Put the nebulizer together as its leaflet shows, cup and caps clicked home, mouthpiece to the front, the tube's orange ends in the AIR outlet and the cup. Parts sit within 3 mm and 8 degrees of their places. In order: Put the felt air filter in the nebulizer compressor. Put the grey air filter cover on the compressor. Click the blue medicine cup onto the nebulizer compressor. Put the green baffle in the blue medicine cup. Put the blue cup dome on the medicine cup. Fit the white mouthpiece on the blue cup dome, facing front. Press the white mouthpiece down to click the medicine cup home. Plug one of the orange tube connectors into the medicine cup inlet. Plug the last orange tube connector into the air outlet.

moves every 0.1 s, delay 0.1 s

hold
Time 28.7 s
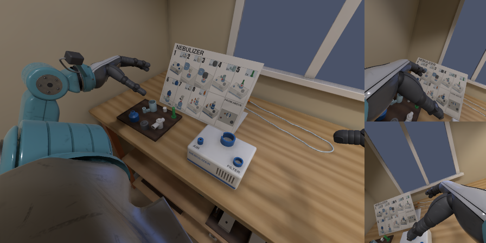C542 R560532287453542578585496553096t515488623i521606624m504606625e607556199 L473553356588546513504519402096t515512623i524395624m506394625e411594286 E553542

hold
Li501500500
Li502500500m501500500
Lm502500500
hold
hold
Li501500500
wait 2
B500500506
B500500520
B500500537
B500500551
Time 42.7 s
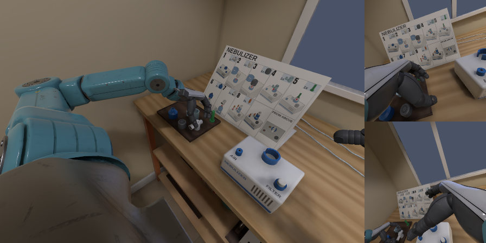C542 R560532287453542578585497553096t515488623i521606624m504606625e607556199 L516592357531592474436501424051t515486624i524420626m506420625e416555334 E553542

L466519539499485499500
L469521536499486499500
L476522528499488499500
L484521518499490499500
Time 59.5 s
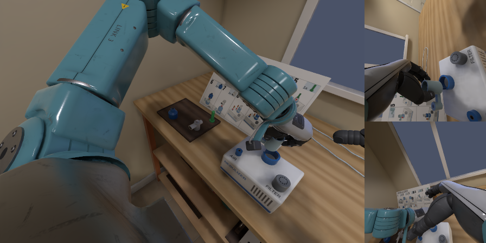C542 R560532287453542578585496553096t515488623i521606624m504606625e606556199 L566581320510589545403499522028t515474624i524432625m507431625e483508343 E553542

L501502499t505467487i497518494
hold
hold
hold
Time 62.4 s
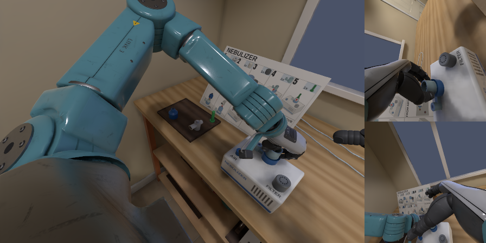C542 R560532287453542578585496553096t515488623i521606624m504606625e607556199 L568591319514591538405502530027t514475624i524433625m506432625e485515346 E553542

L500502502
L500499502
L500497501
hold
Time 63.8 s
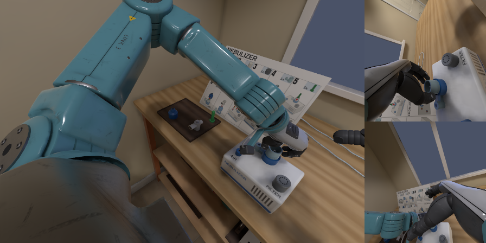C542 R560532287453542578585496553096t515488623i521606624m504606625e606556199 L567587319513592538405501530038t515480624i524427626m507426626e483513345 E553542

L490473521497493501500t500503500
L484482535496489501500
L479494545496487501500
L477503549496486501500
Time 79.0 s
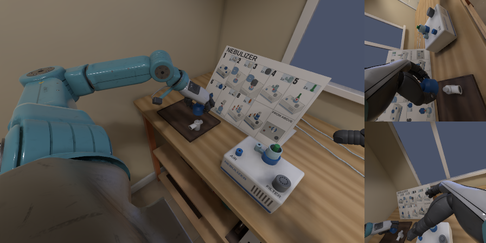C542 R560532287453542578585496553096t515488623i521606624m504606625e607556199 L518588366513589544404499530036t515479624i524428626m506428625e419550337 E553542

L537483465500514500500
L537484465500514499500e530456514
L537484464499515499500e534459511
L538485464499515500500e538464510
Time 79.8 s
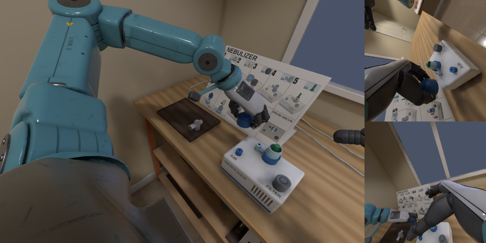C542 R560532287453542578585496553096t515488623i521606624m504606625e606556199 L550575335529589535424499565036t515479624i524428626m506428625e448517347 E553542

L536497465500514500500
L533502469500513500500
L524507478499510499500
L515510486499506499500
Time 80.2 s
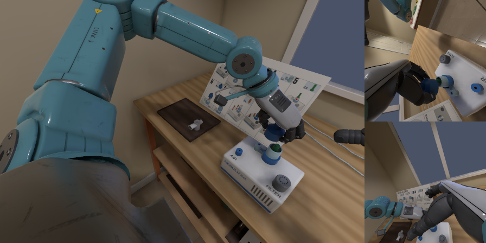C542 R560532287453542578585496553096t515488623i521606624m504606625e606556199 L564574321535589529437499578036t515479624i524428626m506428625e467510346 E553542

L506508494500503499500
L502504498
hold
hold
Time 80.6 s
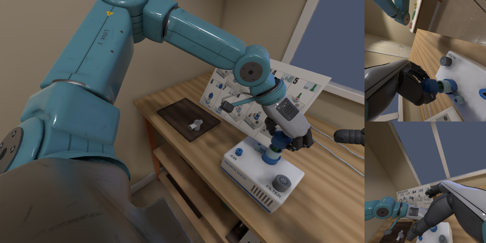C542 R560532287453542578585496553096t515488623i521606624m504606625e606556199 L567577319537589528441500580036t515479624i524428626m506428625e472511346 E553542

hold
L500501500498500501500
L500503500497501503500
L501504501497501503500
L501504501497500503500
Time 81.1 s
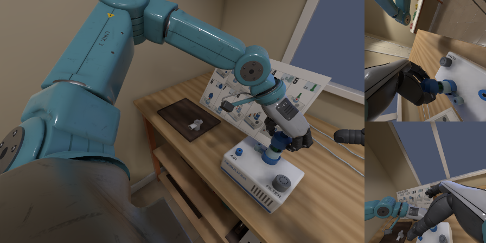C542 R560532287453542578585496553096t515488623i521606624m504606625e607556199 L567578319535590525441500581036t515479624i524428626m506428625e472512347 E553542

L500505501
L500506500
L500508500
L500511500
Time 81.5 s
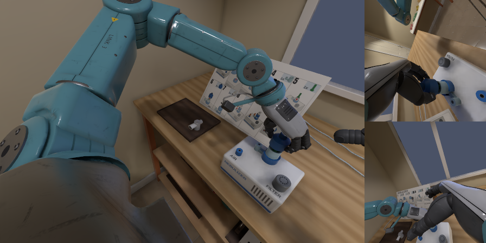C542 R560532287453542578585496553096t515488623i521606624m504606625e607556199 L567580319533592523441501581036t515479624i524428626m506428625e473514347 E553542

L500513500
L500512500
L500507500
hold
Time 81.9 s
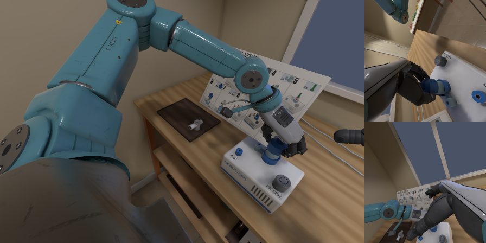C542 R560532287453542578585496553096t515488623i521606624m504606625e606556199 L567585319533592523441501581036t515479624i524428626m506428625e475516348 E553542

hold
L500504500
L500507500
L500510501
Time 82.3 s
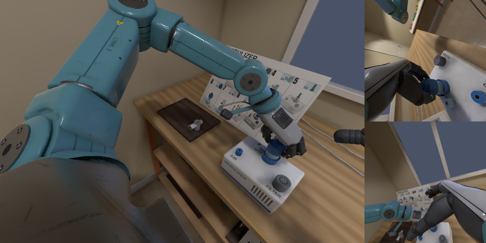C542 R560532287453542578585496553096t515488623i521606624m504606625e607556199 L567585319533592523441501581036t514479624i524428625m506428625e475516348 E553542

L500512501
L499513501
hold
L500507501
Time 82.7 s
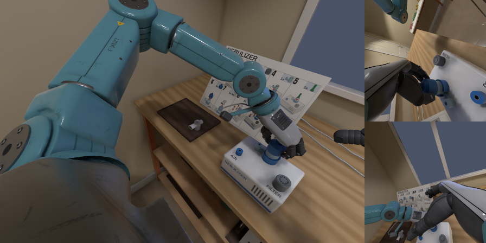C542 R560532287453542578585496553096t515488623i521606624m504606625e607556199 L567586319534591523441502581036t513479624i524429625m506429624e475516348 E553542

L500502501
L500499501
L500497501
hold
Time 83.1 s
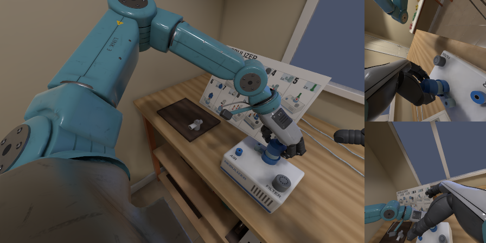C542 R560532287453542578585497553096t515488623i521606624m504606625e606556199 L567585319533592523441501581036t514479624i524429625m506428624e475516348 E553542

hold
Lt503473492i498513496m500512496
L500499500t501491498i499505499m500504499
L500500500t500501500i500499500m500499500
Lt500501500i500499500
Lt500502500i500498500m500499500
L500497501t500502500i500498500m500498500
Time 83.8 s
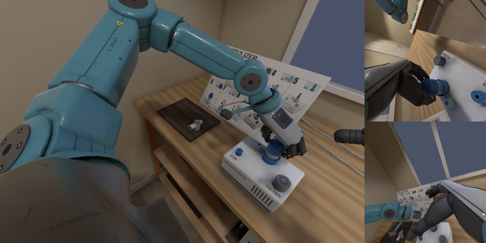C542 R560532287453542578585496553096t515488623i521606624m504606625e607556199 L567585319533592523441501581040t514481624i524427625m506427625e475516348 E553542

L500489500t500506500i500495500m500494500
L499479500t500508500i500492500m500490500
L497468499t501506500m500493500
L491462499t501502500i500496500m500497500
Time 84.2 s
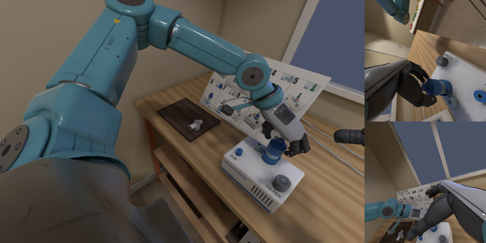C542 R560532287453542578585496553096t515488623i521606624m504606625e606556199 L567581319533592523441501581050t514486624i524422625m506421625e474515347 E553542

L475470499
L457485500
L447499503501500500500
L446507506
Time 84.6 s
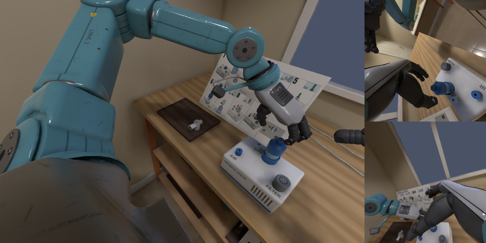C542 R560532287453542578585496553096t515488623i521606624m504606625e606556199 L557569319533592523441501581056t515488624i524418625m506418625e461512347 E553542

L448514511
L450518516500500500500
L454521523
L458522529501500500500
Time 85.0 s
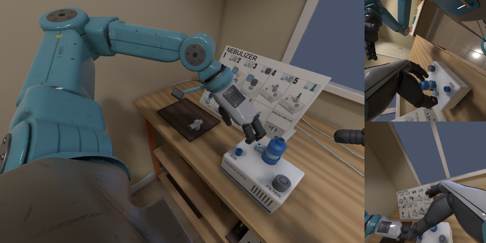C542 R560532287453542578585497553096t515488623i521606624m504606625e606556199 L536574323534591524441501581056t515488624i524418625m506418625e437526346 E553542

L464524535
L471525540
L477526544501499501500
L483526547501499500500e494508495
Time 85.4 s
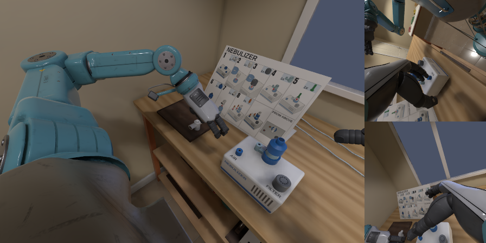C542 R560532287453542578585496553096t515488623i521606624m504606625e607556199 L521583337535590524441501581056t515488624i524418625m506418625e422544340 E553542

L489525548e501496501
L493524549501500500500
L497523547
L500522543
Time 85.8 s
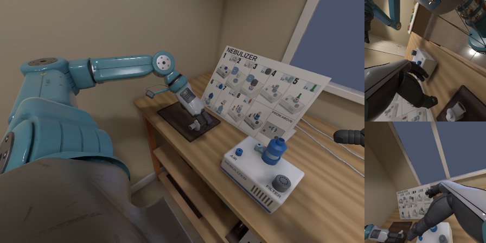C542 R560532287453542578585496553096t515488623i521606624m504606625e607556199 L516593357535590525441501581056t515488624i524418625m506418625e422544340 E553542

L502518533502499500500
L502513522
L501507511
L500503504
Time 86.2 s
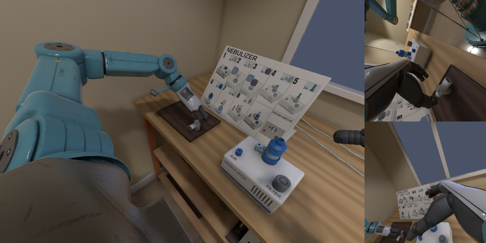C542 R560532287453542578585496553096t515488623i521606624m504606625e606556199 L516601371535590526440500580056t515488624i524418625m506418625e429538344 E553542

L500501501500500500500
L500501500
hold
hold
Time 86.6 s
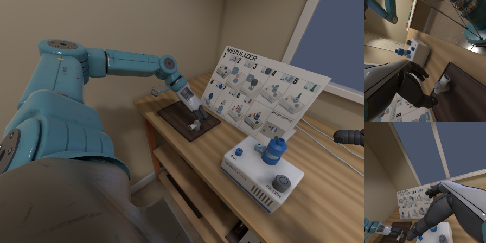C542 R560532287453542578585496553096t515488623i521606624m504606625e607556199 L516602372535590527440500580056t515488624i524418625m506418625e430537345 E553542

hold
L500506500t500494500i500505500m500505500
L500513500
L500518499i500505500m500505500
L501519499t500497500i499502500m500501500
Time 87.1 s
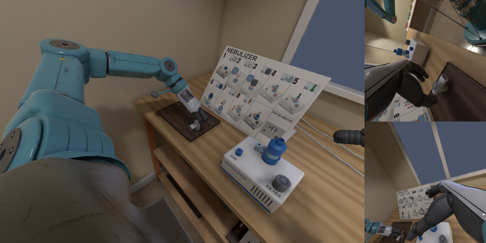C542 R560532287453542578585496553096t515488623i521606624m504606625e607556199 L516604372535590527440500580048t515485624i524421626m506421625e431537345 E553542

L501518499t501488498i499506499m500505499
L500515500t500498500i500502500m500501500
L500508500t500492498i500505499m500505499
Lt499506501i500498501m500499501
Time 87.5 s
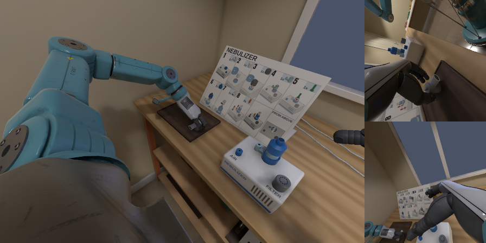C542 R560532287453542578585496553096t515488623i521606624m504606625e606556199 L516612372535590527440500580036t516477624i523426625m506425625e434537346 E553542

L500500500
Lt500506501i500497500
hold
Lt500494500i500506500m500505500
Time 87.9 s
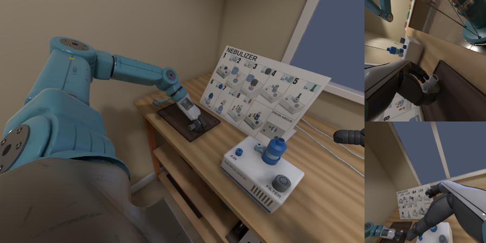C542 R560532287453542578585496553096t515488623i521606624m504606625e607556199 L516612372535590527440500580042t515481624i524425626m506425625e434537346 E553542

Lt500494500i500504500
Li500504500m500505500
Lt500495500i500505500m500505500
Lt500496500m500505500
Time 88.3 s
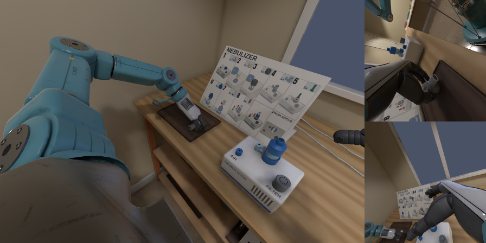C542 R560532287453542578585496553096t515488623i521606624m504606625e607556199 L516612372535590527440500580033t515477624i524429625m506429625e434537346 E553542

Lt500496500i500505500m500505500
Lt500496500i500505500m500505500
Lt500501500i500505500m500503500
Lt500501500i500505500m500500499
